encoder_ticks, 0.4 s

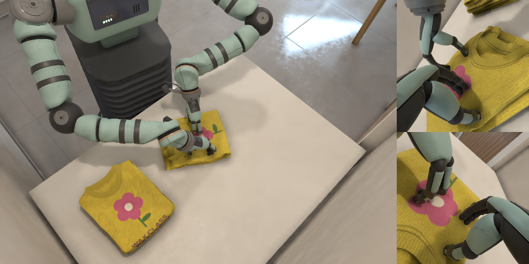R joints 63 23 -61 75 81 -59 4, 521 46 22, 0 0 -100, 38 93 0, 50, tips 13 8 104, 18 71 106, 4 71 105. L joints 65 46 -86 121 47 -90 119, 419 79 22, 1 0 -100, -99 16 -1, 40, tips 13 -13 105, 18 -66 106, 4 -66 105. Torso joints 241. Base. Camera 900 -225 996, -40 28 -87, 51 86 4
2760,2308,1359,2900,2973,1378,2093,50,13,8,104,18,71,106,4,71,105,2789,2566,1068,3421,2588,1021,3406,40,13,-13,105,18,-66,106,4,-66,105,241,0,0,2048

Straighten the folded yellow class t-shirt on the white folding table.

2738,2331,1354,2964,2855,1372,2283,50,13,7,105,18,70,106,4,70,105,2804,2615,1049,3420,2547,1171,3253,41,13,-13,104,17,-66,105,3,-66,105,241,0,0,2048
